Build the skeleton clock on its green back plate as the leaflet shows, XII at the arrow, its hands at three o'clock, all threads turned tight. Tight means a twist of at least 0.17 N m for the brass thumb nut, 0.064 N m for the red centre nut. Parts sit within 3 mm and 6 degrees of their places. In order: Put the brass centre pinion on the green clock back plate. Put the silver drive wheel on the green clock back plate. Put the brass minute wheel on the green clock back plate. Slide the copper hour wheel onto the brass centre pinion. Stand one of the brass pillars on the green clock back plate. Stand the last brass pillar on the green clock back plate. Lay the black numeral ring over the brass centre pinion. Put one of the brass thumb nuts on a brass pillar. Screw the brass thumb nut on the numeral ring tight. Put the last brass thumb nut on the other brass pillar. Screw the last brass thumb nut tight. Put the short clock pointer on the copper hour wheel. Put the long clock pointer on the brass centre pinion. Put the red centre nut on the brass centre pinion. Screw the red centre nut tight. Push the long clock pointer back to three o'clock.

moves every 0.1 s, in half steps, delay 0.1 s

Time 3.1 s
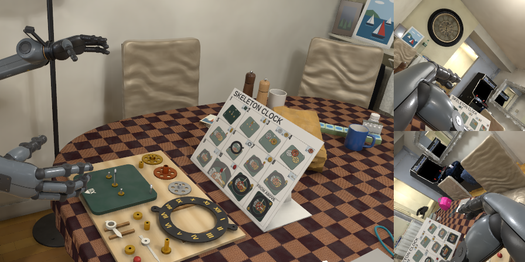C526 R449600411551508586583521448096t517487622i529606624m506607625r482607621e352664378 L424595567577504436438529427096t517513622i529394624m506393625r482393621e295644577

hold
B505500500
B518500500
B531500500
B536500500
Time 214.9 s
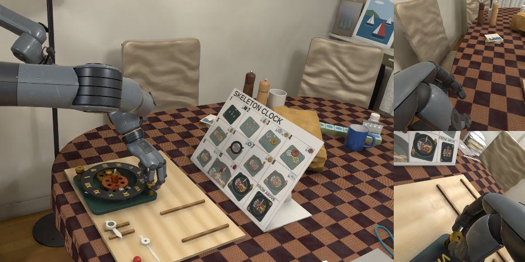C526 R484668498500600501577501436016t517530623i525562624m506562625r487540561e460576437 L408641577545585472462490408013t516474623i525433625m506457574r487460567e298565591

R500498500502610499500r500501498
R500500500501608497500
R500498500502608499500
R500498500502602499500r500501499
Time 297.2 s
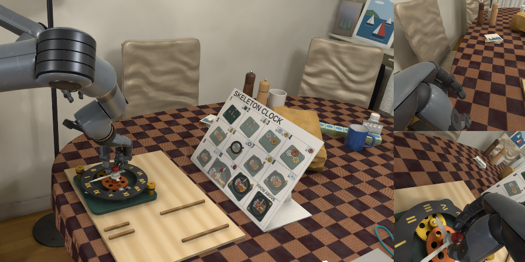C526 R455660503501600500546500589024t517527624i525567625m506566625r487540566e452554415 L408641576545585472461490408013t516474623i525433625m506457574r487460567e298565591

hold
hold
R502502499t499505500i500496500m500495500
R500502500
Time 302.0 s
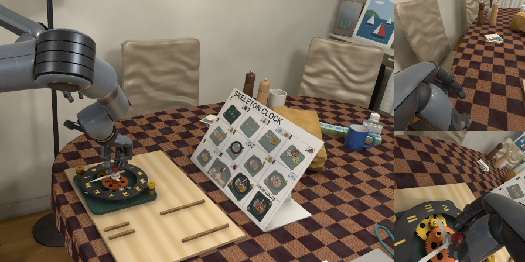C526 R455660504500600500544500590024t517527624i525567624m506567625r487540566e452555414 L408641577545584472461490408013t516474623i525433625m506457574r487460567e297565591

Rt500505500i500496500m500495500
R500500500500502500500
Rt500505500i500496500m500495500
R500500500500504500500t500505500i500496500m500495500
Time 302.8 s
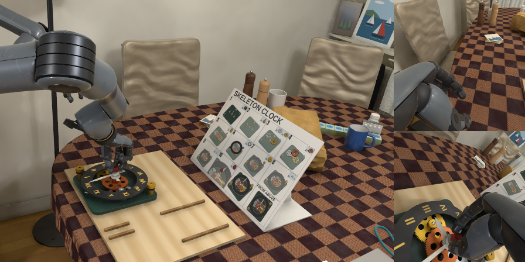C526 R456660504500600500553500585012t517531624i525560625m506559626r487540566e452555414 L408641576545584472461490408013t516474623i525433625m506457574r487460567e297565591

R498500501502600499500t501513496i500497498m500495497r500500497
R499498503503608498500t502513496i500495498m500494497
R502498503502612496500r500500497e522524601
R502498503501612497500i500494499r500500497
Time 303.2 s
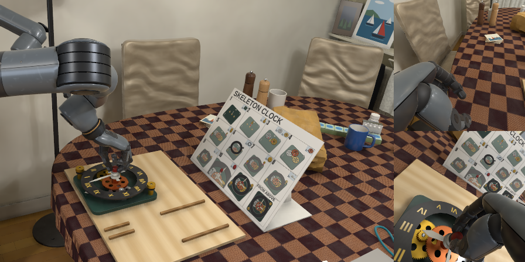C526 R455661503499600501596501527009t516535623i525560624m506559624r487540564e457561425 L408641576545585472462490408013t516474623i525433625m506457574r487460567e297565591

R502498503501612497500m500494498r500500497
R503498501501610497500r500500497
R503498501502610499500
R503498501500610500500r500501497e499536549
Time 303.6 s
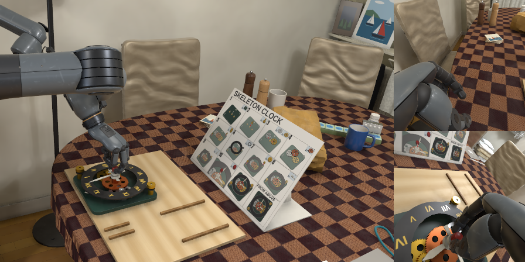C526 R456661504500600501585500447009t516534623i525560625m506559624r487540560e459568444 L408641577545585472462490408013t516474623i525433625m506457574r487460567e297565591

R503498501500610500500
R502498499502612499500
R502498499502610499500i500495498r500501499
R502498499502606499500
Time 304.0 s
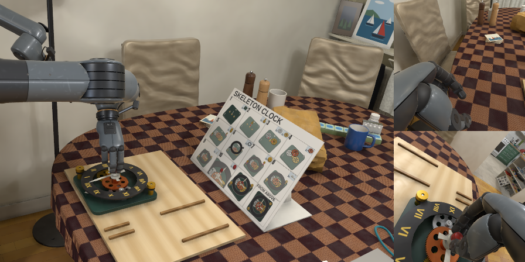C526 R456661504500600500519500402009t516534623i525560625m506559625r487541558e459576451 L408641577545584472462490408013t516474623i525433625m506457574r487460567e298565591

R500498500502574499500
R500498500500530500500
hold
hold
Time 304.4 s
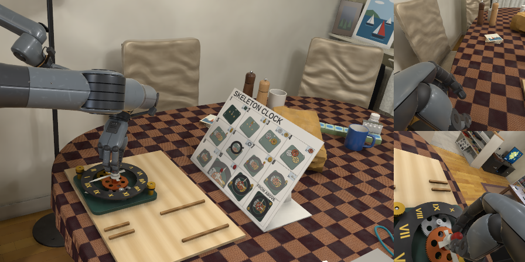C526 R456661504500600499476499403009t516534623i525560624m506559625r487542557e459582451 L408641576545585472461490408013t516474623i525433625m506457574r487460567e298565591

hold
hold
R498496501
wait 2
R497496499502498499500t501507498i500496499m500497499r500501500
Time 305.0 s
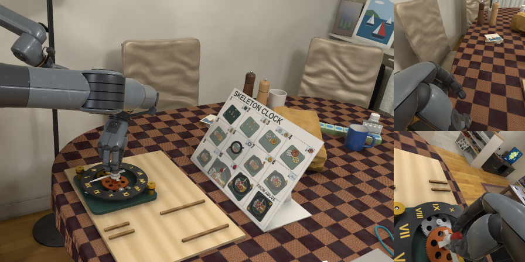C526 R456661504500600499476499403009t517534623i525560625m506559625r487542557e459582451 L408641576545585472461490408013t516474623i525433625m506457574r487460567e298565591

R497496499500490500500t500501500i500499500m500499500r500501500
R498496501500452500500t500499500i500501500m500501500r500499500
R498498501498412501500t500499500i500501500m500502500r500499500
R497498499498394501500t500498500i500502500m500502500
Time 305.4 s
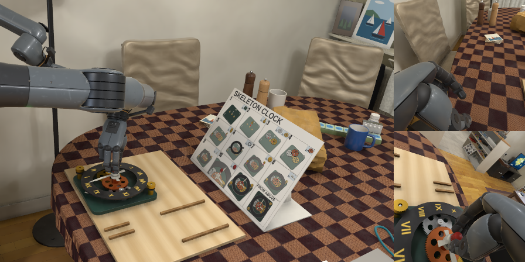C526 R456661504500600500492500400011t517533624i525561625m506560625r486542557e459580451 L408641576545585472461490408013t516474623i525433625m506457574r487460567e298565591

R498498501498390501500t500497500i500502500m500503500
R500498500498390501500t500495499i500505499m500506499r500499503
R499500498497390499500t500496500i500505499m500506499r500499505e500452468
R497500499497390499500t500497500i500503500m500504500r500498506
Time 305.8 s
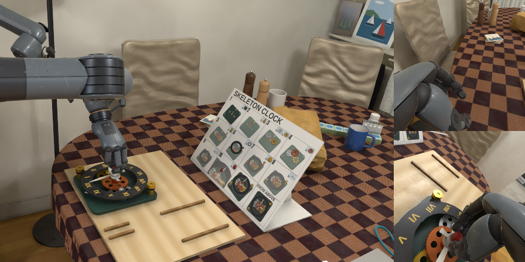C526 R456661504500600500567501426018t517530624i525565625m506564625r487541558e459572448 L408641577545584472461490408013t516474623i525433625m506457574r487460567e298565591

R497498499498392501500m500501500r500500506
R498498497498392501500i500499500
R498500497498390501500m500499500r500500503
R498500497498392501500
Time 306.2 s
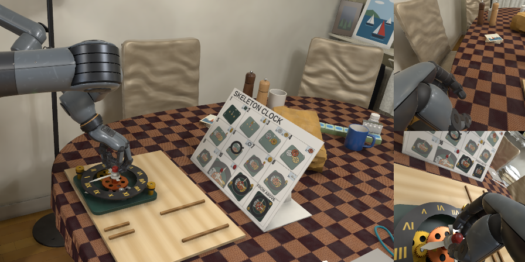C526 R455661504500600500600500500024t517527624i525568625m506567624r487540565e459563435 L408641577545584471461490408013t516474623i525433625m506457574r487460567e298565591

R501500497498392501500r500500501
R501500497499400503500
R501500497499408503500e476476447
R503498498501432502500
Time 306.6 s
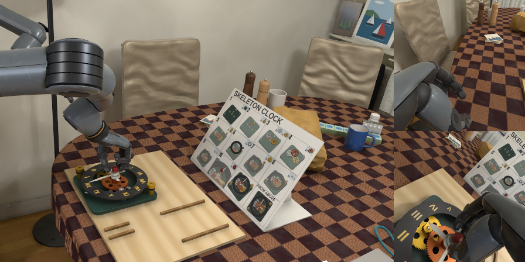C526 R455661504500600499570501571023t517527624i525567624m506567624r487540567e454559416 L408641576545584471461490408013t516474623i525433625m506457574r487460567e298565591

R507498500501470502500
R505500501501494502500
hold
hold
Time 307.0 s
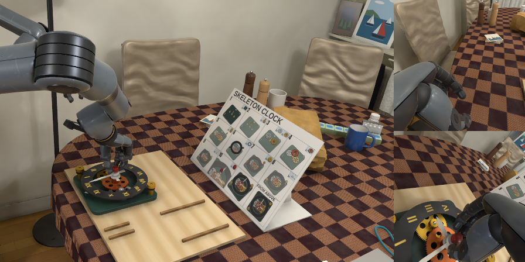C526 R455660504500600500545500590023t517527624i525567624m506567624r487540567e452556413 L408641576545584472461490408013t516474623i525433625m506457574r487460567e298565591

hold
hold
hold
R500502500
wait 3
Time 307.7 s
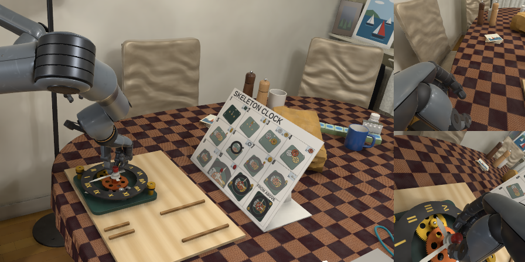C526 R455661504500600500545500589023t517527624i525567624m506567624r487540567e452556414 L408641576545584472461490408013t516474623i525433625m506457574r487460567e298565591

Rt500505500i500496500m500495500
hold
R500500500500502500500i500496500m500495500
R500500500500504500500t500504500i500496500m500495500
R500500500500504500500t500499500i500496500m500495500
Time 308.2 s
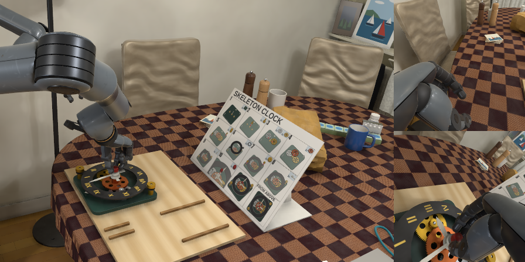C526 R455661504500600500546500589015t517531624i525563624m506561625r487540567e452556414 L408641576545584472461490408013t516474623i525433625m506457574r487460567e298565591

R500500500500512500500t500499500i500496500m500495500
R497502499500546500500m500500499e509526504
R497502499500580500500t501506499m500498499
R500500500502600499500t501511498i500497499m500495498r500500497
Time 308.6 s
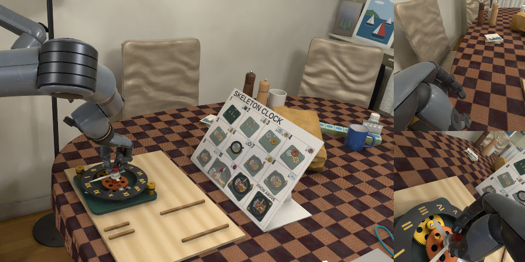C526 R455661504499600500565501576013t517531624i525560625m506560625r487540567e453558414 L408641576545584472462490408013t516474623i525433625m506457574r487460567e298565591

R500498500501608497500t501513496i500496498m500492497
R499500503501610497500i500495498r500500497
R501500502501612497500t501510497r500500497e518530601
R501498502501612497500r500500497e508526597
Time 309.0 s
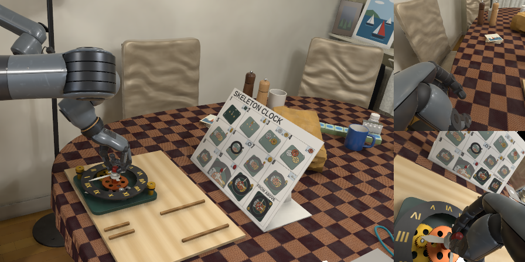C526 R455661504499600500600501506009t517534623i525559624m506559625r487540563e458565429 L408641577545585472462490408013t516474623i525433625m506457574r487460567e297565591

R500498500501610497500r500500497
R500498500501610497500r500500497e499532566
R500498500502610499500
R500498500502610499500r500501497
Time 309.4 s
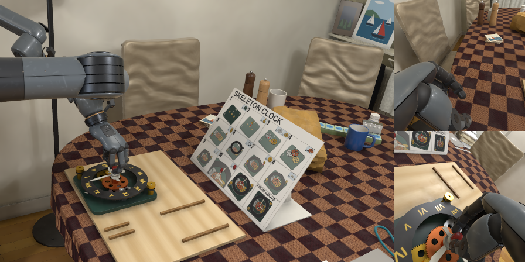C526 R456661504500600500572500430009t517534623i525559624m506559625r487540560e460572446 L408641577545585472461490408013t516474623i525433625m506457574r487460567e297566591

R502498499502608499500e498530524
R500498500503608501500
R500498500502604499500r500501499
R500496500502572499500
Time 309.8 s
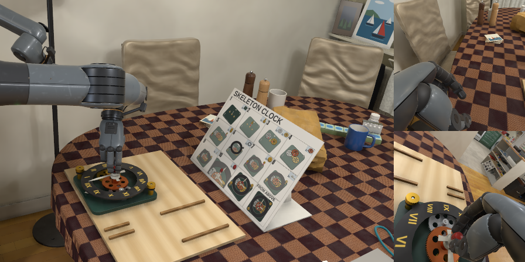C526 R456661504500600500498500400009t517534623i525559624m506559625r487541557e459579451 L408641577545585472462490408013t516474623i525433625m506457574r487460567e298565591

hold
Rt500508498i500496499m500495498r500501500
R498496501500500500500
Rt500509497
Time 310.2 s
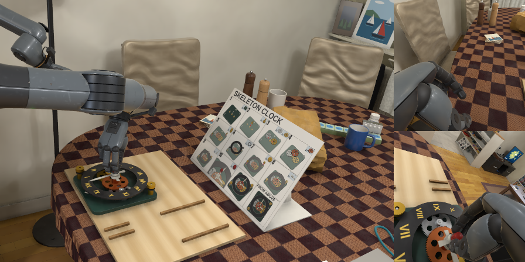C526 R456661504500600500476500403009t517534623i525560624m506559625r486543557e459582450 L408641576545585472461490408013t516474623i525433625m506457574r487460567e298565591

Rt500508497
R497498499500498500500t500503499i500498499m500498499
R497498499500492500500t500499500i500501500m500501500
R498498501500460500500t500499500
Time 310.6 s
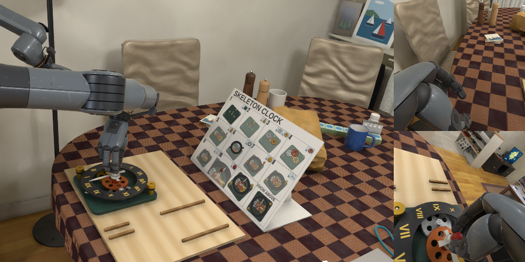C526 R456661504500600500477500403010t517533623i525560624m506560625r486543557e460582450 L408641576545585472461490408013t516474623i525433625m506457574r487460567e298565591

R498498501500418500500t500498500i500502500m500502500
R498498501498394501500t500498500i500502500m500502500
R499498498497392499500t500496500i500504500m500505500
R499500498497390499500t500495500i501505499m500506499r500498504
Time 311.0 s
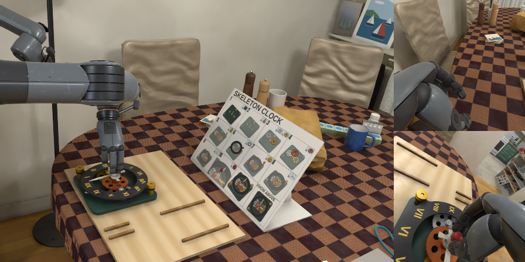C526 R456661504500600500537500407015t517531623i525563625m506562625r486543557e459577451 L408641577545584472462490408013t516474623i525433625m506457574r487460567e297565591

R499500498498390501500i500504500m500504499r500497507
R497500499498390501500t500498500i500502500e498454457
R497500499498392501500r500499506
R497498499498392501500i500499500
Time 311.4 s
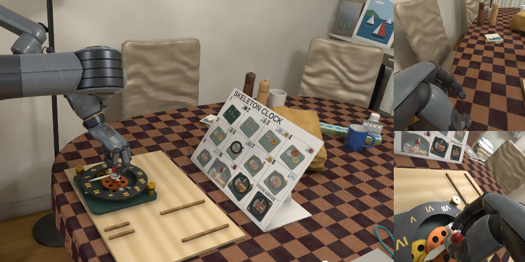C526 R456661504500600500594500465024t517527623i525568625m506567624r487540563e459568444 L408641576545584471461490408013t516474623i525433625m506457574r487460567e297566591

R499498498498392501500
R500500496498390501500
R500500496498390501500e477472405
R501500497498398501500
